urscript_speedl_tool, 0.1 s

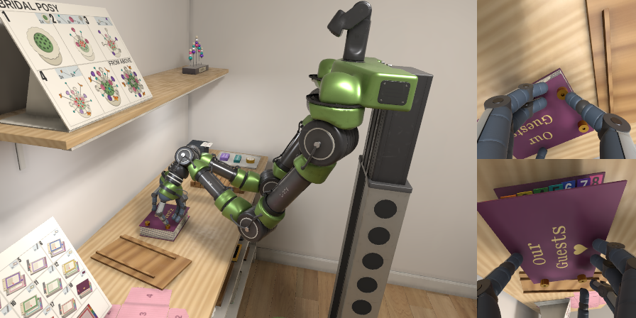R -240 696 1214, -6 91 -41, 97 -4 -22, 92, tips 0 -55 146, 12 55 146, -12 53 147. L -205 677 1108, 0 100 0, -72 0 -69, 23, tips 0 20 146, 12 -20 147, -12 -20 147. Base. Camera 760, 2 36 93, 100 -6 0

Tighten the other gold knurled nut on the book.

speedl(in_tool([0.000, 0.000, 0.000, 0.00, 0.00, 0.00]), a=5) # right
rq_move(71) # right
set_thumb([0.000, 0.000, 0.000]) # right
set_index([0.000, 0.000, 0.000]) # right
set_middle([0.000, 0.000, 0.000]) # right
speedl(in_tool([-0.011, 0.015, 0.005, 0.00, 0.00, -0.31]), a=5) # left
rq_move(208) # left
set_thumb([0.000, 0.000, 0.000]) # left
set_index([0.000, 0.000, 0.000]) # left
set_middle([0.000, 0.000, 0.000]) # left
set_base([0.000, 0.000, 0.00])
